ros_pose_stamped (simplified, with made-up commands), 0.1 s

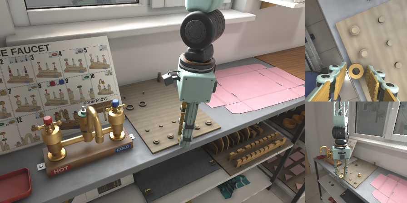R 521 247 815, 0 0 -100, 87 -50 0, 44. Camera 109 617 1303, 71 -42 -56, -48 -87 5
pose: {position: {x: 0.5209, y: 0.2468, z: 0.8149}, orientation: {x: -0.866, y: -0.500, z: 0.000, w: 0.001}}
gripper: {position: 0.0445}

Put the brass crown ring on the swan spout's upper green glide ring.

pose: {position: {x: 0.5209, y: 0.2468, z: 0.8156}, orientation: {x: -0.866, y: -0.501, z: 0.000, w: 0.001}}
gripper: {position: 0.0295}
